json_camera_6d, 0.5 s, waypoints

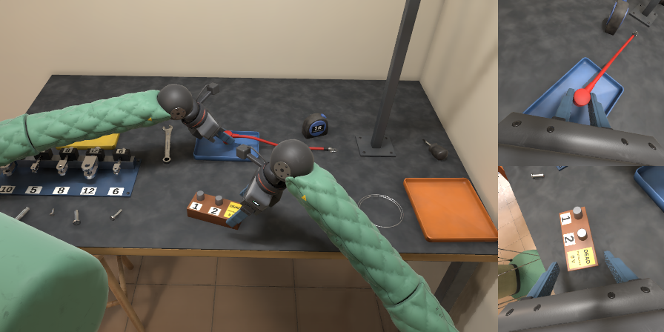R -23 96 1020, -52 51 68, 32 -63 71, 84. L -62 -83 1227, 57 36 74, 47 59 -65, 27. Camera 1601, 1 -74 -67
{"right": {"position": [-0.023, 0.096, 1.020], "rotation": [-0.790, -0.589, -0.169, 0.318, -0.629, 0.709], "gripper": 0.084}, "left": {"position": [-0.062, -0.083, 1.227], "rotation": [0.670, -0.723, -0.170, 0.473, 0.592, -0.653], "gripper": 0.027}}

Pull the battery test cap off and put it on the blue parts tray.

{"right": {"position": [0.010, 0.042, 0.957], "rotation": [-0.790, -0.589, -0.168, 0.318, -0.629, 0.710], "gripper": 0.084}, "left": {"position": [-0.063, -0.068, 1.239], "rotation": [0.669, -0.723, -0.170, 0.474, 0.592, -0.652], "gripper": 0.046}}
